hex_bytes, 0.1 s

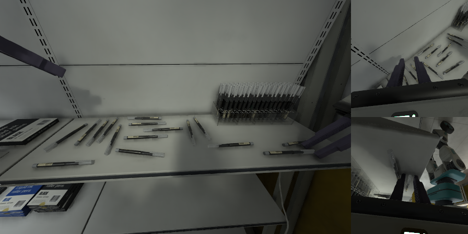R 396 250 240, -64 77 -3, 5 0 -100, 24. L -318 53 329, 39 67 63, 86 0 -52, 30. Base. Head 13 31. Camera 1367, 0 51 86, 100 0 0

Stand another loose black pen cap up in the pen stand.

7FC7FF804800800800FF2800800800800800800C47800800800800800
